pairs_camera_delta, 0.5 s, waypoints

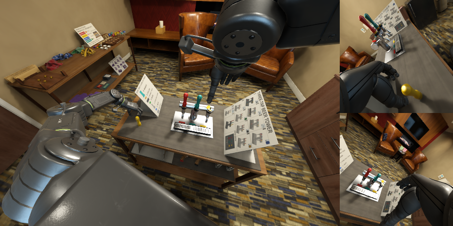R 128 -67 322, 0 64 77, 49 -67 56, 81, tips 13 -10 103, 18 89 104, 3 90 105, -11 90 102, -24 88 86. L -246 13 814, 0 64 76, -99 10 -9, 50, tips 13 -8 105, 20 -70 105, 5 -70 105, -8 -34 55, -18 -33 49. Base. Camera 774, 0 -64 -77

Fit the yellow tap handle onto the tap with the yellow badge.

R: position x=+0 y=+0 z=+0 | L: position x=+2 y=+25 z=+32 rotation rx=+0.5 ry=+0.3 rz=-0.3 grip=-1 thumb thumb_x=+0 thumb_y=+0 thumb_z=+0 index index_x=+0 index_y=+0 index_z=+0 ring ring_x=+0 ring_y=+0 ring_z=+0 little little_x=+0 little_y=+0 little_z=+0 | base forward=+0 left=+0 turn_left=+0.0
